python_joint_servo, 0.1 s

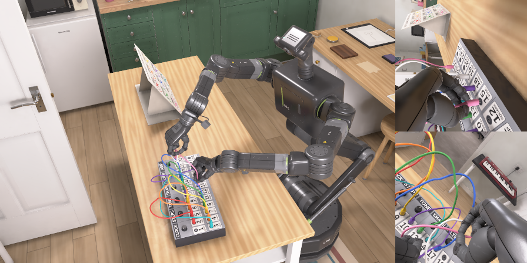R joints 122 3 -105 53 86 -69 54, 689 7 198, 0 0 -100, 100 -1 0, 0, tips 18 40 107, 19 52 108, 6 45 62, -10 43 56, -22 42 51. L joints 108 35 -101 78 128 -41 -92, 649 77 96, 58 -17 -80, 28 96 0, 0, tips 14 -39 124, 24 -57 126, 6 -48 124, -10 -40 64, -21 -39 57. Torso joints 178. Base. Camera 1111 1047 1213, -34 -70 -63, -87 49 -6
right.servo_j([2.124, 0.049, -1.830, 0.922, 1.510, -1.201, 0.935])
right.gripper.move(0.000)
right.move_thumb(0.018, 0.040, 0.107)
right.move_index(0.019, 0.052, 0.108)
right.move_middle(0.006, 0.045, 0.062)
right.move_ring(-0.010, 0.043, 0.056)
right.move_little(-0.022, 0.042, 0.051)
left.servo_j([1.877, 0.605, -1.767, 1.357, 2.230, -0.721, -1.603])
left.gripper.move(0.000)
left.move_thumb(0.014, -0.039, 0.124)
left.move_index(0.024, -0.057, 0.126)
left.move_middle(0.006, -0.048, 0.124)
left.move_ring(-0.010, -0.040, 0.064)
left.move_little(-0.021, -0.039, 0.057)
torso.move(0.178)
base.move(0.000, 0.000, 0.000)

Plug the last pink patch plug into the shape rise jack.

right.servo_j([2.123, 0.048, -1.830, 0.919, 1.510, -1.200, 0.933])
right.move_thumb(0.021, 0.061, 0.091)
right.move_index(0.024, 0.032, 0.092)
right.move_little(-0.021, 0.041, 0.051)
left.servo_j([1.865, 0.606, -1.765, 1.356, 2.226, -0.715, -1.609])
left.move_thumb(0.016, -0.054, 0.119)
left.move_index(0.022, -0.049, 0.123)
left.move_middle(0.005, -0.044, 0.122)
left.move_ring(-0.010, -0.040, 0.061)
left.move_little(-0.020, -0.039, 0.054)
